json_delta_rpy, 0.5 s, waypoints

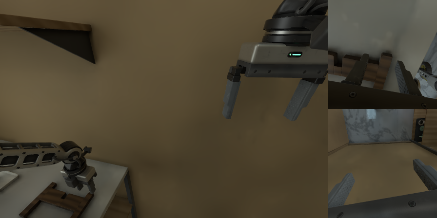R 366 -168 1236, 0 0 -100, 0 100 0, 110. L 448 345 810, 0 0 -100, -18 -98 0, 50. Base. Head 3 28. Camera 131 5 1363, 88 5 -47, 5 -100 0

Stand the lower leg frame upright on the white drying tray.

{"right": {"position": {"x": 0.3, "y": 1.0, "z": 0.7}}, "left": {"position": {"x": -7.6, "y": -8.4, "z": -24.0}, "rotation": {"roll": 0.0, "pitch": 0.0, "yaw": -0.1}}, "base": {"forward": -0.1, "left": -0.1, "turn_left": 0.0}}
